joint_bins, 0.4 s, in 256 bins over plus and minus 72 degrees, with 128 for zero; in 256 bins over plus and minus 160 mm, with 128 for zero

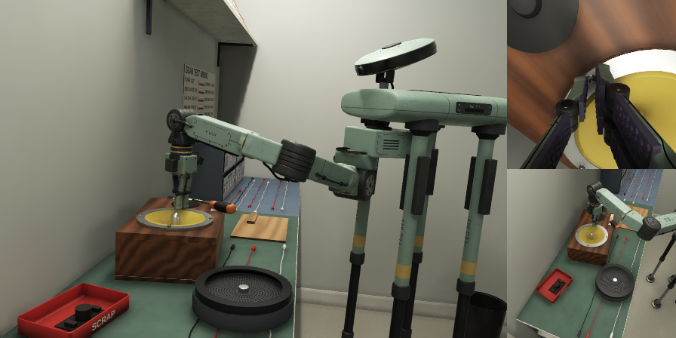R joints -42 104 80 86 76 101 96, 773 -29 152, -1 0 -100, -60 80 0, 7. Torso joints 612. Base. Camera 882 1230 462, -25 -96 -15, -97 24 7

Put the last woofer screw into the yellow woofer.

130 124 124 127 132 132 201 11 128 128 128 128
